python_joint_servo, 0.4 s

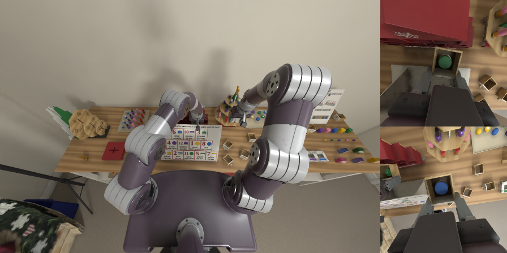R joints 13 18 20 107 5 25 -16, 453 -269 330, 18 0 -98, -1 -100 0, 52. L joints -29 53 18 74 -15 21 34, 532 -50 195, 26 -4 -96, -15 -99 0, 52. Torso joints 876. Base. Head 0 57. Camera 13 -2 939, 54 0 -84, 0 -100 0
right.servo_j([0.220, 0.320, 0.347, 1.865, 0.082, 0.431, -0.286])
right.gripper.move(0.052)
left.servo_j([-0.508, 0.922, 0.318, 1.295, -0.264, 0.362, 0.595])
left.gripper.move(0.052)
torso.move(0.876)
base.move(0.000, 0.000, 0.000)
head.move(-0.001, 0.994)

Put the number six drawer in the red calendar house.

right.servo_j([0.220, 0.319, 0.347, 1.866, 0.083, 0.430, -0.287])
right.gripper.move(0.042)
left.servo_j([-0.500, 0.935, 0.314, 1.279, -0.269, 0.352, 0.593])
left.gripper.move(0.042)
